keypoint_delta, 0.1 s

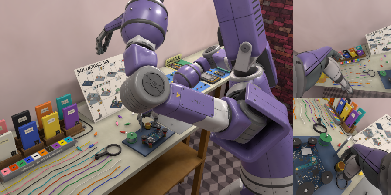R 30 846 1127, 0 100 0, -100 0 9, 40, tips 15 19 125, 24 74 125, 6 74 125, -10 40 65. L -79 336 834, 0 100 0, 94 0 -34, 96, tips 15 12 123, 21 -106 124, 4 -106 125, -13 -107 122. Base. Camera 877, 1 52 85, 100 -3 0

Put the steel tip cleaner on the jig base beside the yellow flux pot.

R500497500505501500496501501t500500500i500500500m500500500r500500501 L500500500
